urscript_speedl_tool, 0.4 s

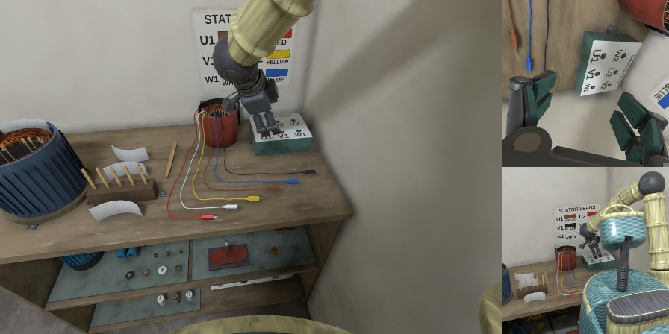R 51 347 577, 35 82 46, -5 -47 88, 89. Camera 549, 0 68 73, 100 0 0

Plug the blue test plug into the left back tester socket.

speedl(in_tool([0.000, -0.097, 0.047, 0.32, -0.56, -0.24]), a=5)
rq_move(141)
